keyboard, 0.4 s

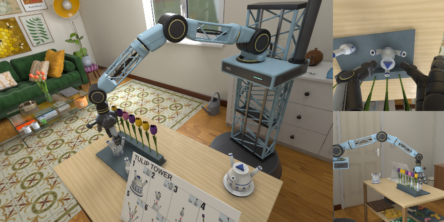R -370 642 768, 0 100 0, -64 0 77, 60, tips 0 -42 176, 30 120 162, 0 40 178, -30 120 162. Base. Camera 776, -6 54 84, 99 11 0

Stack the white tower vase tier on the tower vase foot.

> d1 s2 index 0 -1 1 ring 0 -2 2
